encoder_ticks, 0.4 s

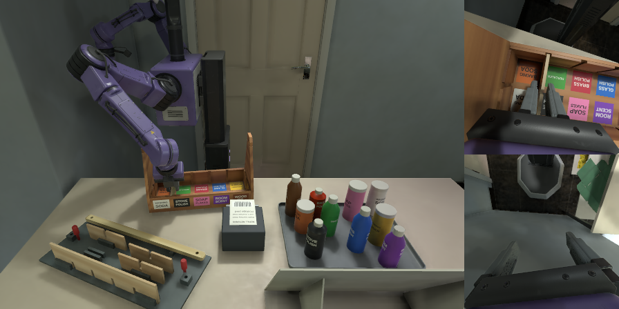R joints 158 4 61 101 3 -86 75, 338 51 294, 0 0 -100, -28 96 0, 94. L joints 137 38 -91 127 69 -73 -25, 5 472 50, 6 -43 -90, -99 -15 0, 20. Torso joints 696. Base. Camera -242 1291 640, 4 -87 -49, -100 -4 -1
3847,2097,2740,3200,2081,1065,2896,94,3603,2485,1012,3493,2835,1218,1764,20,696,0,0,2048

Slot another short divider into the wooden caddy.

3847,2098,2740,3201,2080,1067,2895,94,3602,2450,972,3497,2834,1162,1791,20,697,0,0,2048
